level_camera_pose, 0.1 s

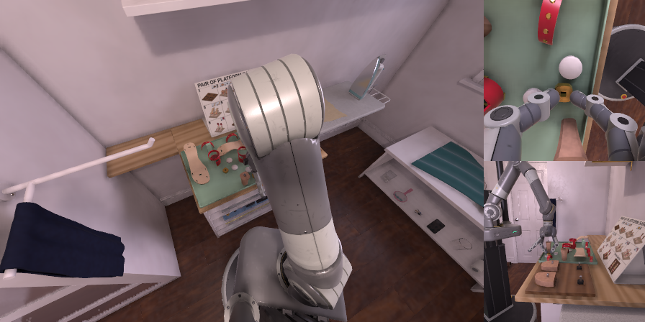R 66 723 430, 0 100 0, 45 0 -89, 13, tips 0 -19 176, 30 124 158, 0 18 178, -30 122 159. Camera 757, 0 82 57, 100 0 0
R517681358500600500545500411013t500500500i500500500m500500500r500500500

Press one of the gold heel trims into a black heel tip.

R517681358500600500545500411011t500504500i500501499m500499500r500503497
